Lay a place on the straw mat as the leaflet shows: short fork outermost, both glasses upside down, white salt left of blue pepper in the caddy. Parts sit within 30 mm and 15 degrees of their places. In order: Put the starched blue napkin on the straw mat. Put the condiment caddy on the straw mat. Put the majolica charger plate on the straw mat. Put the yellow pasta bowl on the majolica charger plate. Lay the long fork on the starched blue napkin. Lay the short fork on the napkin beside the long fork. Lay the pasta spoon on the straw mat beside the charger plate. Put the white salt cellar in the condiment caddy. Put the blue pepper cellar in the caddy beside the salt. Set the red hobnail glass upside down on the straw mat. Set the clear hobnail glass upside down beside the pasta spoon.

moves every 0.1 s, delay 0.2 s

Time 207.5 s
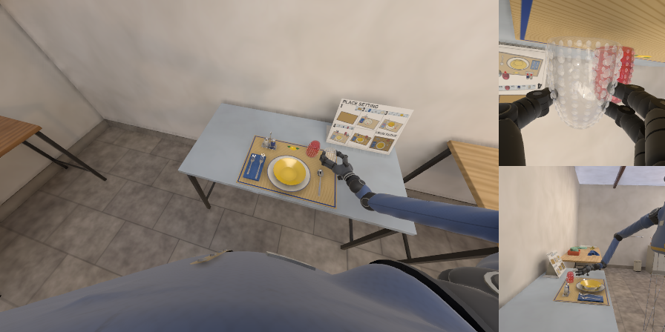C555 R626709413478517596403500477065t500455677i515545678m485539677e679609270 E504555

R500500493
R500500494
R500500494
R500500495
R501500495
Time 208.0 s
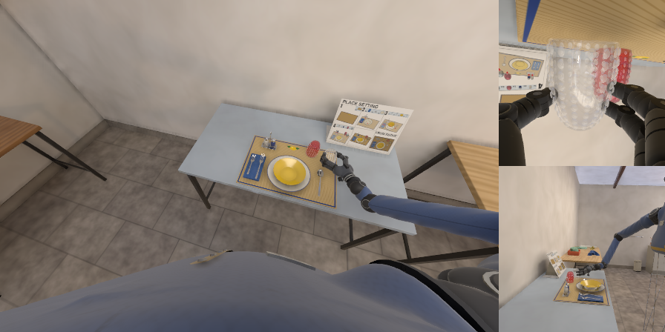C555 R627710410478517596403500477064t500455677i515544678m485539677e679609269 E504555

R501500495
R500501494
R500501494
R500501495
R500500495t500507499i500493499m500498500
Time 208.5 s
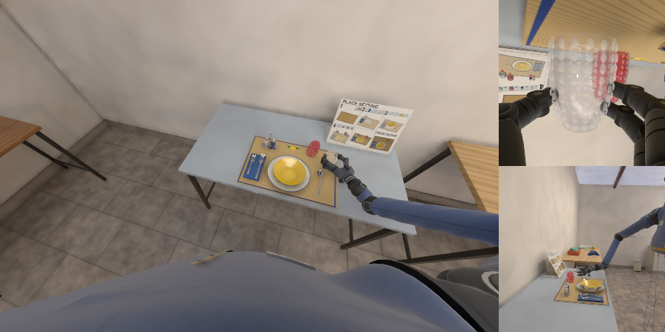C555 R627711408478517596403500477061t500456677i515543678m485537677e679609267 E504555

hold
hold
hold
R499498499500500500500
hold
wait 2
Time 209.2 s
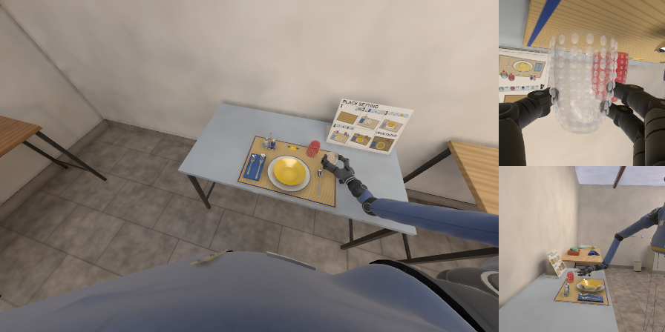C555 R628711408478517596403500477060t500457677i515543678m485537677e680609267 E504555

R499498499
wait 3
Rt500504499i500495500m500499500
Rt500501500i500498500
Rt500499500i500501500m500501500
Rt500498500i500502500m500503500
Rt500497500i500503500m500504500
Rt500496500i500505500m500506500
Rt500488500i500512500m500516501
Rt500488500i500511500m500517501
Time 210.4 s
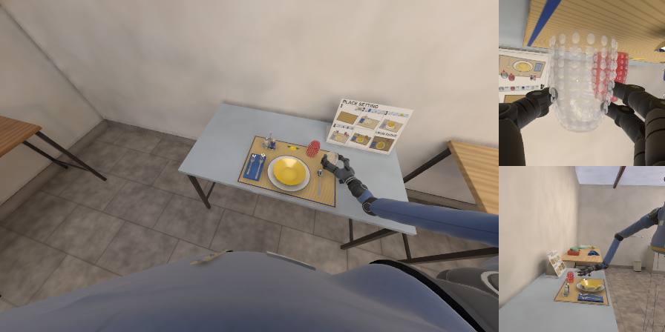C555 R628711407478517596403500477067t500454677i515546678m485540677e680609267 E504555

hold
hold
Ri500501500
hold
hold
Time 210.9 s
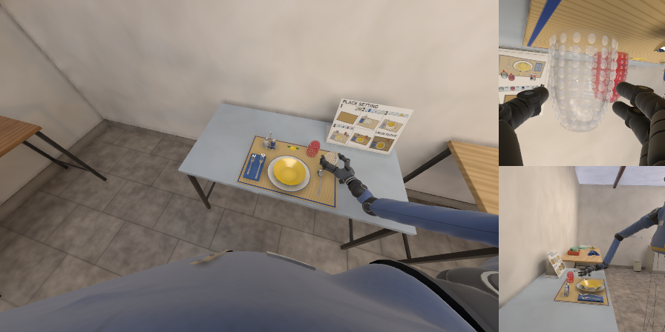C555 R628711408478517596403500477093t500441677i515557678m485557678e680609267 E504555

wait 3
R500499500
hold
R499498499
hold
R499498499
R500498494
R502498485499500499500
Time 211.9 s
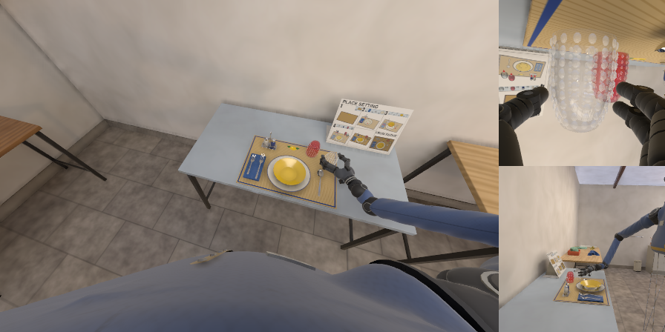C555 R628711408478517596403500477093t500441677i515557678m485557678e680609267 E504555

R504496478
R504492476
R505488475
R505484474
R506478473
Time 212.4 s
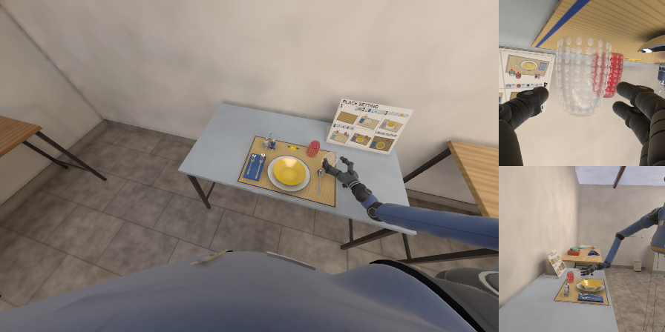C555 R630708396478518596403500478093t500441677i515557678m485557678e683604260 E504555

R505470472
R504460476e515467479
R502452483e514464481
R496449483
R488452474
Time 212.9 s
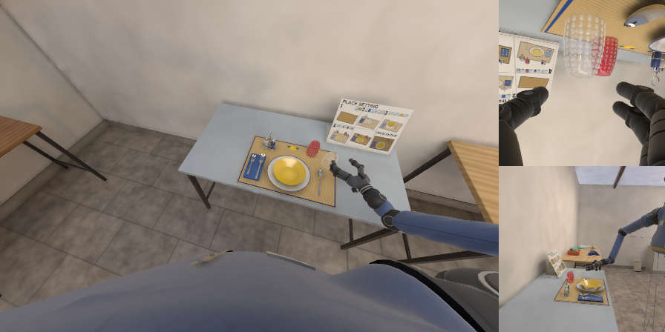C555 R633689385478518596402500478094t500441677i515557678m485557678e691589249 E504555

R482459464
R479469459
R481479463
R485487473
R491493485
